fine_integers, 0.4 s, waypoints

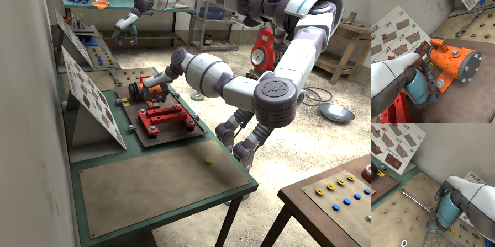R 646 -461 176, 0 -1 -100, 100 9 0, 23, tips 24 28 134, 25 88 135, 8 54 93. L 625 -45 41, 0 0 -100, -92 39 0, 5, tips 24 -39 133, 27 -73 136, 9 -55 81. Base. Camera 979 856 608, -42 -70 -57, -89 44 12
64561,-46130,17562,21168,23133,-39,2296,2392,2785,13350,2488,8836,13531,841,5406,9293,62508,-4529,4106,-17285,26185,29,499,2434,-3852,13336,2728,-7324,13575,861,-5459,8147,0,0,0

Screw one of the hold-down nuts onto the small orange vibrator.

64568,-46134,17559,21167,23135,-32,2351,2401,2727,13271,2463,8855,13533,843,5413,9238,62201,-5617,3950,-17308,26224,-91,0,2502,-4231,13210,2779,-6974,13434,860,-5461,8138,4,1,0
